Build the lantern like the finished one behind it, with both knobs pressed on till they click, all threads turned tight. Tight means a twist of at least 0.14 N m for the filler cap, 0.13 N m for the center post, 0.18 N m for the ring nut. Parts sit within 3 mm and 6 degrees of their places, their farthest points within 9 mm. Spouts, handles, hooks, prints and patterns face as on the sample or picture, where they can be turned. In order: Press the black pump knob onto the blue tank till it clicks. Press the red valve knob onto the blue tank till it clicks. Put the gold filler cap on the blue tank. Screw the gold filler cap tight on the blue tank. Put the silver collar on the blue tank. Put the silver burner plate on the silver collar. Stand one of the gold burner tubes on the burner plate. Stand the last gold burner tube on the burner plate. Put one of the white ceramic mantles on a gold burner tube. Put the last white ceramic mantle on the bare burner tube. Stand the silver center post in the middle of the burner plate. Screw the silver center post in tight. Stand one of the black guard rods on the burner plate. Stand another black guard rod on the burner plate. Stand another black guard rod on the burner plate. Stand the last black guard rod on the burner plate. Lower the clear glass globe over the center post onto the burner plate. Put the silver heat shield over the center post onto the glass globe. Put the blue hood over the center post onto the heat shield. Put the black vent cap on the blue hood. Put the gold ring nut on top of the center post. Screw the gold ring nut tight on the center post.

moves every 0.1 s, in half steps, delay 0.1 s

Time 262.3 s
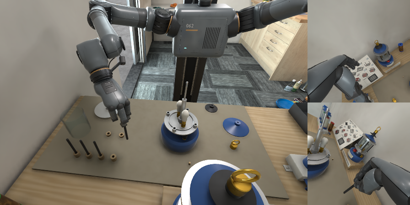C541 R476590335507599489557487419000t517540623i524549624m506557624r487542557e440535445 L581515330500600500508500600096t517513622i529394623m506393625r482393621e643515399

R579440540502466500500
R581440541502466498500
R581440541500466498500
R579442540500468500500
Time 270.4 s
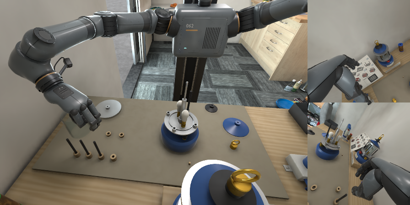C541 R447591328512599494584487447029t517524624i526570625m506570624r487540566e449543424 L581515330500600500508500600096t517513622i529394623m506393625r482393621e643515399

R493542497
R498522500
hold
hold
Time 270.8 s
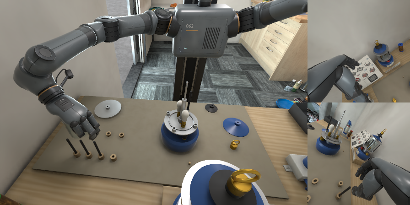C541 R445598327511599494583487446029t517524624i526570625m506570624r487540566e450547421 L581515330500600500508500600096t517513622i529394623m506393625r482393621e643515399

hold
hold
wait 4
R498520509
R497540515
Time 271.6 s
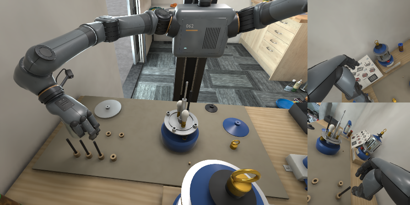C541 R446598327511599493584487446029t517524624i526570625m506570624r487540566e450547421 L581515330500600500508500600096t517513622i529394623m506393625r482393621e643515399

R496552511
R495556507t500503500i500497500m500498500
R498548502t500504500i500495500m500495500
R500536500
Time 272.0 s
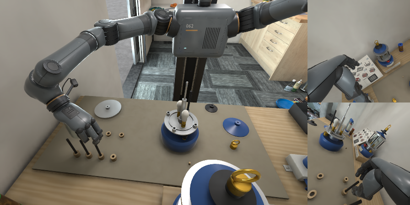C541 R445610329511599494584487446027t517525624i525569625m506569624r487540566e449551423 L581515330500600500508500600096t517513622i529394623m506393625r482393621e643515399

R502518500t500504499i500498499m500499499
Rt500501500i500499500m500499500
R500498502498500500500t500502500i500498500m500499500
Rt499500501i500499501m500499501
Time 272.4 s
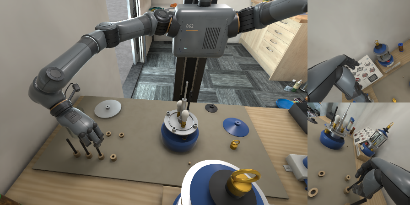C541 R445613329511599493584487446020t517529623i525565624m506566624r487540566e449553423 L581515329500600500508500600096t517513622i529394623m506393625r482393621e643515399

Rt500504500i500495500m500496500
Rt500504500i499494500m500495500
Rt500505500i499494500m500495500
Rt500504500i499494500m500495500
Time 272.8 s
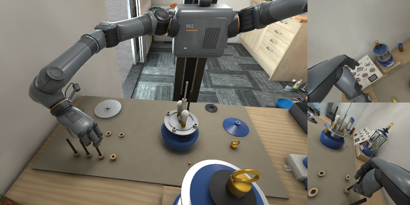C541 R445613329511599493584487447012t517532624i525560625m506562624r487540566e448553423 L581515329500600500508500600096t517513622i529394623m506393625r482393621e643515399

Rt500504500i499494500m500495500
Rt500505500i499493500m500499500
Rm500501499
Rt500505500i500497499m500501499
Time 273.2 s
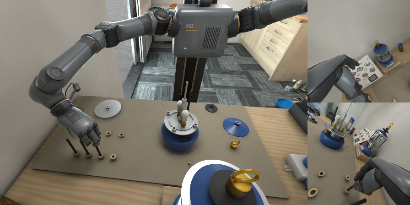C541 R445613329511599493584487447003t517537624i524553626m506559625r487540566e449553423 L581515330500600500508500600096t517513622i529394623m506393625r482393621e643515399

Rt500502500i500497499m500498500
Rt500504498i500496498m500496499r500500499
Rt500503498r500500497
hold
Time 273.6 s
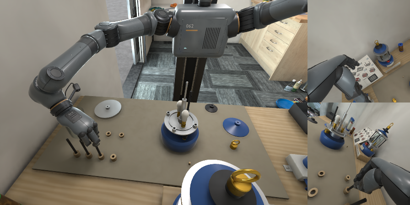C541 R445613329511599493584487447000t516538624i524549624m506559625r487540566e448553423 L581515330500600500508500600096t517513622i529394623m506393625r482393621e643515399

Rt501505499i500498499m500496499r500500497
R498500500r500501498
Rr500501498
hold
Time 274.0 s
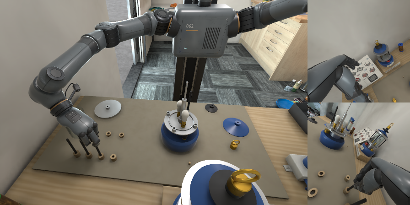C541 R445613329511599493584487447000t516537624i524547624m506558625r487541562e449553423 L581515329500600500508500600096t517513622i529394623m506393625r482393621e643515399

R498496502i500499500
R498480502t501505498i500500499
R500458502
R505442503e493468506
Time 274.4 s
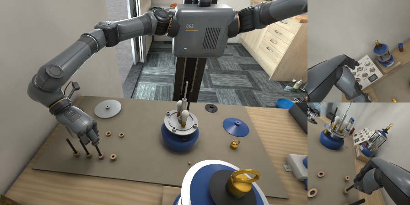C541 R445610329511599493584487447000t516538624i524548624m506558625r487541561e448553424 L581515329500600500508500600096t517513622i529394623m506393625r482393621e643515399

R511436504500496500500t501508498i500500499m500497499r500500499
R528438504500490500500t501509497i500500499m500498499r500500497
R546444506500486500500i500500499m500498499
R570448509500478500500t502509498i500499499r500501497
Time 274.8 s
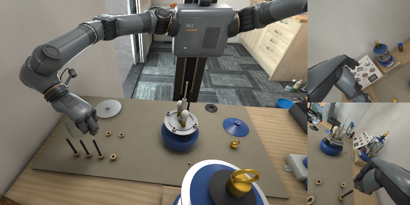C541 R449597330511599493586487451000t515539623i524548624m506554623r487541560e447547425 L581515330500600500508500600096t517513622i529394623m506393625r482393621e643514399

R585454514502472500500i500499499r500501498
R595456513502468500500i500499499r500501498
R597456513500468500500t502504499i500502500m500501501r500500499e510482490
R597458513500468500500r500499502e514480489
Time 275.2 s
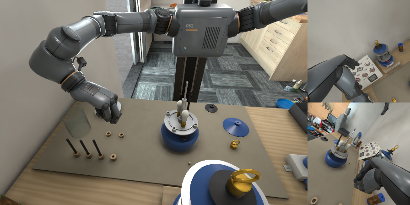C541 R468587333512599496595488470000t515539624i524548624m506553623r486543557e447543426 L581515330500600500508500600096t517513622i529394623m506393625r482393621e643514399

R596458515500468500500t501504499r500499503e516484480
R596458515502468500500r500499503e521488475
R597458513502468498500r500500502e526488471
R597456513500468498500
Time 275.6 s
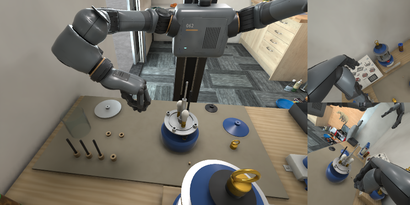C541 R489578336512599499599488493000t515539624i524549624m506554624r487541560e451539422 L581515330500600500508500600096t517513622i529394623m506393625r482393621e643514399

R595458513500468500500r500500501
R598456515500468500500t501504499i500502500
R598458515500470500500i500502500
R598458515500468500500i500502500e552480459
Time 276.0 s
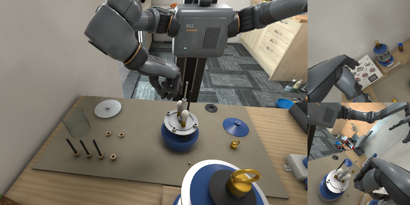C541 R510568339512599502598488517000t515539624i524549624m506554624r487541561e458537414 L581515329500600500508500600096t517513622i529394623m506393625r482393621e643515399

R595462513500468500500i500502500e558482458
R593482512500470500500i500502500e557490462
R585512512502474500500t501503498i500502500e550502468
R557544508500482500500i500502500
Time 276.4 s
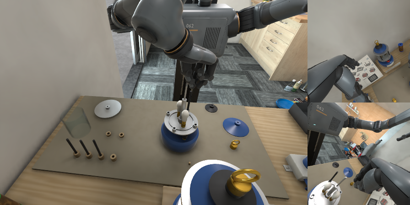C541 R531563341511599505591488539000t515539624i524549625m506554624r487541561e470534406 L581515330500600500508500600096t517513622i529394623m506393625r482393621e643515399

R527564502500490500500i500502500
R506562501i500502500
R500546500i500502500
R498522502i500502500
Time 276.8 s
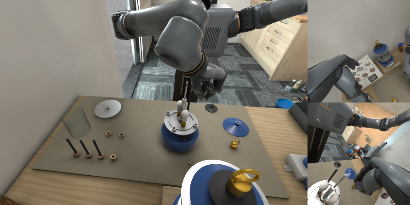C541 R536575342511599506588487546000t516539623i524549624m506554624r487541561e474539403 L581515329500600500508500600096t517513622i529394623m506393625r482393621e643515399

R500506502i500502500
Ri500502500
Ri500502500
Ri500502500
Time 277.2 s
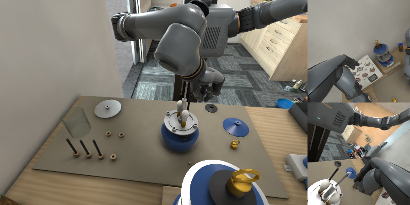C541 R536577342511599506588488545000t516539623i524549624m506554624r487541561e473540403 L581515330500600500508500600096t517513622i529394623m506393625r482393621e643515399

Ri500502500
Ri500502500
R500498500i500502500
Ri500502500
Ri500502500
Ri500502500
Ri500502500
Ri500502500
R500500500i500502500
Ri500502500
Ri500502500
Ri500502500
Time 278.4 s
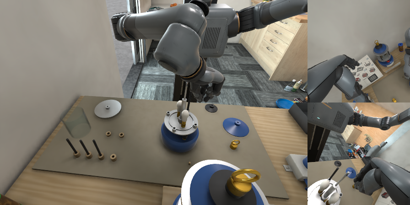C541 R536577342511599506588488545000t516539623i524549624m506554624r487541561e473540403 L581515330500600500508500600096t517513622i529394623m506393625r482393621e643515399

Ri500502500
Ri500502500
R500488500i500502500
R500466500i500502500
R492442500500502500500i500502500e505468503
R477426499500508500500i500502500
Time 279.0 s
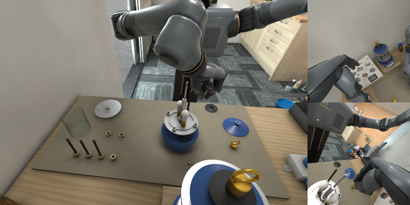C541 R536572342511599506588487545000t516539623i524549624m506554624r487541561e474539403 L581515329500600500508500600096t517513622i529394623m506393625r482393621e643515399

R450436495500518500500t500501499i500505500m500502500r500500501
R418474490500526500500t500494501i501510501m500507501r500499503
R398510484500532500500t500485501i502518501m500513501r500499505
R395530481500534498500t500483501i502520501m500514501r500499505e443510539
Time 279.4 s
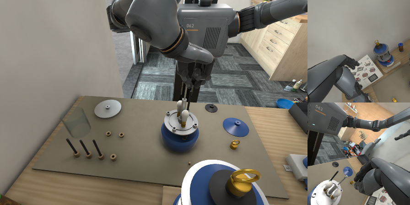C541 R523562340512599504594488531004t516537623i524555625m506558624r487541563e469534407 L581515330500600500508500600096t517513622i529394623m506393625r482393621e643515399

R396538483500534498500t501488500i501513500e448506541
R400540484500534500500t501495500
R402540483500534500500i500501499
R400540484500532500500
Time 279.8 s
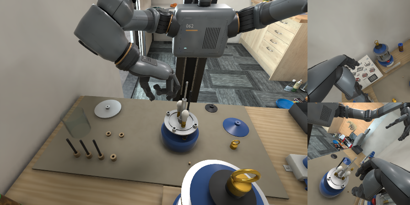C541 R501571336513599501599487506032t516522623i526571625m506570625r487540567e457536415 L581515330500600500508500600096t517513622i529394623m506393625r482393621e643515399

R398538484500532500500t500501500
R400538484500534500500i500499500e477508524
R400538484500534500500e482506519
R400538484500534500500e487508513
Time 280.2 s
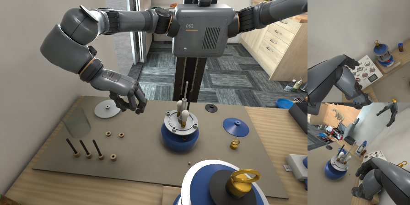C541 R478579332513599498597487481031t516523623i526571625m506570625r487540567e451540421 L581515329500600500508500600096t517513622i529394623m506393625r482393621e643515399

R400538484500534502500
R398540484500534502500
R406540482498530500500
R417544486498528500500
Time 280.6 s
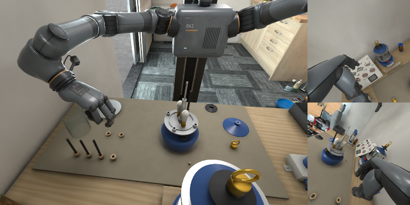C541 R456588329512599495589487457031t516523623i526570625m506570625r487540567e449542423 L581515330500600500508500600096t517513622i529394623m506393625r482393621e643515399

R440544489500520500500
R470542494500510502500
R491532498
R500514500
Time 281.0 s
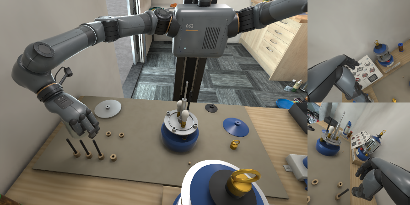C541 R445597327511599494584487447031t516523623i526570625m506570625r487540567e450547422 L581515329500600500508500600096t517513622i529394623m506393625r482393621e643515399

hold
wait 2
R500500500
hold
hold
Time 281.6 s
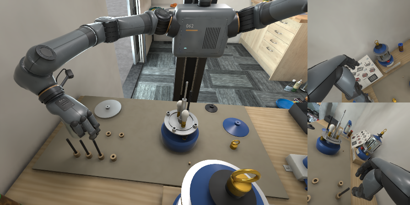C541 R445598327510599493584488447031t516523623i526570625m506570625r487540567e450548422 L581515330500600500508500600096t517513622i529394623m506393625r482393621e643515399

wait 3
R499520506
R496542511e492512508
R496554509500502498500e495512505
R497554503t500503500i500497500m500496500e502518502
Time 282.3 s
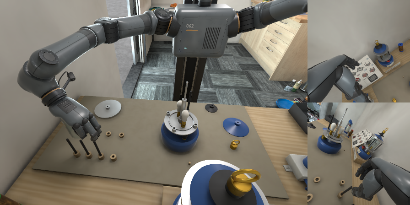C541 R445603328510599494584488447031t516523623i526570625m506570625r487540567e449549423 L581515330500600500508500600096t517513622i529394623m506393625r482393621e643515399

R498546500t500505500i500495500m500495500
R502532500
R502518502m500498499r500500499
Rt501506499i500496499m500496499r500500497
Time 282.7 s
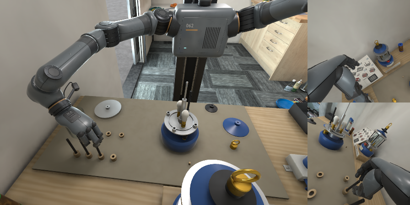C541 R445613329511599493583487446023t516527623i525566625m506566625r487540567e449553422 L581515329500600500508500600096t517513622i529394623m506393625r482393621e643514399

Rt501500500i500499500m500499500r500501500
Rt500501500i500497500m500498500r500500501
Rt500502500i500496500m500496500
Ri500495500m500495500
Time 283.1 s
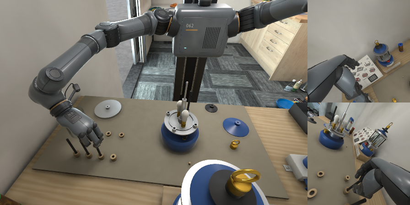C541 R445613329511599493583487446018t517529623i525564625m506564625r487541566e449553422 L581515330500600500508500600096t517513622i529394623m506393625r482393621e643514399

Rt500504500i500495500m500495500
Rt500503500i500495500m500495500
Rt500503500i500495500m500495500
Rt500503500i500495500m500495500
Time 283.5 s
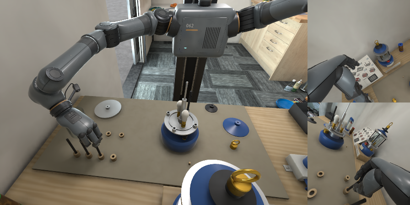C541 R445613329511599493583487446008t517533623i524558625m506558625r487540567e449553422 L581515330500600500508500600096t517513622i529394623m506393625r482393621e643514399

Rt500503501i500495500m500501500
Rt500503501
Rt500504500
Rt500506500
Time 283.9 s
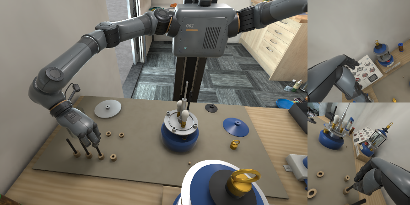C541 R445613329511599493583487446002t517536624i524552625m506557625r487540567e449553422 L581515329500600500508500600096t517513622i529394623m506393625r482393621e643514399

Rt500504498i500497499m500497499
Rt500507497i500495498m500494498r500500497
Rt500507497
Rr500500497
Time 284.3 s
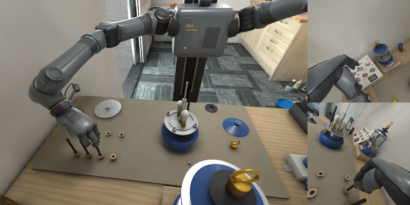C541 R445613329511599493583487446000t517540623i524550624m506557625r487540566e449553422 L581515330500600500508500600096t517513622i529394623m506393625r482393621e643514399

Rr500500497
Rt501505499r500500497
Rt501504499i500499500m500497499r500500497
Ri500499500r500500497
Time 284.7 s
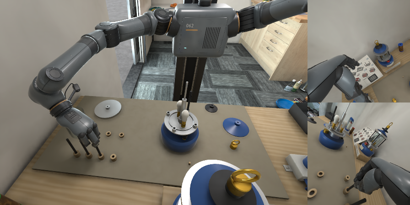C541 R445613329511599493583487446000t517540623i524549624m506556625r487540562e449553422 L581515330500600500508500600096t517513622i529394623m506393625r482393621e643514399

R500496500r500501498
R500478500
R502456500t500505498r500501500
R515444503500496500500
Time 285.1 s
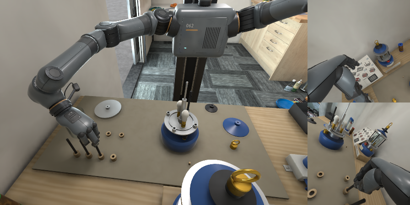C541 R445612329511599493583487446000t517539623i524549624m506556625r487541559e449552423 L581515329500600500508500600096t517513622i529394623m506393625r482393621e643514399

R532440505500490500500
R558444511500484500500t500503500
R583448512500478500500r500500501e493472516
R596450515500474500500e498468509
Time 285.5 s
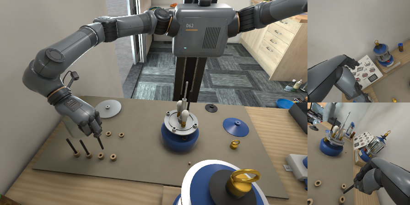C541 R452599330511599494587487452000t517539623i524549624m506557625r487541559e447548425 L581515330500600500508500600096t517513622i529394623m506393625r482393621e643514399

R598450515500474500500t500504499
R600450514500474500500
R600450516500474500500
R598450517502474500500t501505498
